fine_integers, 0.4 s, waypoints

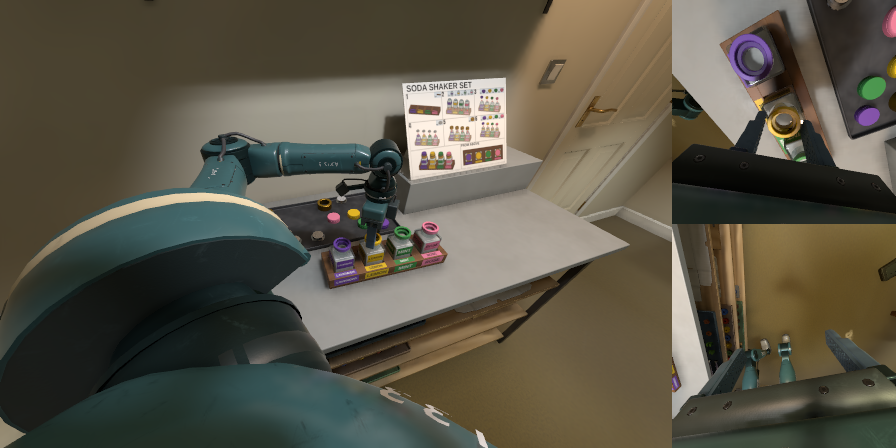R 516 -220 280, 0 0 -100, 0 -100 0, 110. L 406 350 115, 0 -1 -100, 85 52 0, 49. Base. Head 54 40. Camera 80 69 508, 45 62 -64, 81 -59 0
51614,-21963,27997,-31413,0,-8,11000,40650,35042,11539,15337,27397,-83,4877,0,0,0,9368,6969

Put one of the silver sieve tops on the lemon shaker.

51613,-21960,27998,-31413,0,-8,11000,40624,35193,12435,15332,27416,-65,5458,67,-27,-1,9344,6965
